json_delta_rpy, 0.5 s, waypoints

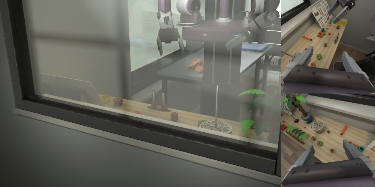R 331 -243 347, 69 26 -67, 34 -94 -1, 94. L 338 27 379, 5 -79 -61, -99 4 -13, 94. Base. Camera 2063 -9 766, -92 -21 -34, -21 98 -3

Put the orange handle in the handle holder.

{"right": {"position": {"x": 0.0, "y": 3.2, "z": 0.9}, "rotation": {"roll": -0.2, "pitch": 0.0, "yaw": 0.0}}, "left": {"position": {"x": -0.5, "y": 3.5, "z": 0.4}, "rotation": {"roll": -0.2, "pitch": 0.0, "yaw": 0.0}}, "base": {"forward": 0.0, "left": -29.5, "turn_left": -0.5}}
